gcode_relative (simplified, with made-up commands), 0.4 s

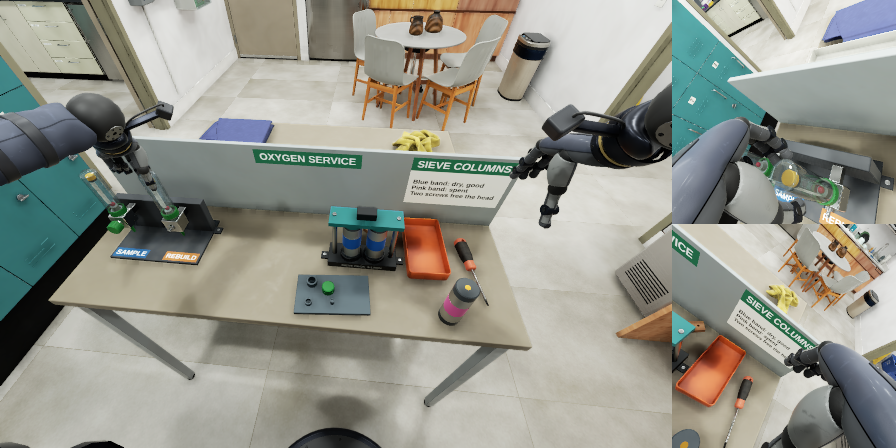R 503 -289 1203, 0 0 -100, 100 0 0, 96, tips 15 -12 123, 21 106 124, 4 106 125, -13 107 122, -28 104 102. L 609 486 1102, 0 0 -100, -71 -70 0, 44, tips 15 -17 124, 23 -76 125, 6 -76 125, -10 -40 66, -22 -39 59. Base. Camera 129 7 1515, 67 5 -74, 8 -100 0

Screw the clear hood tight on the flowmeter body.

T2 G91 G1 X0.0 Y0.5 Z0.2 A-0.1 B-0.1 C44.0 S44.1
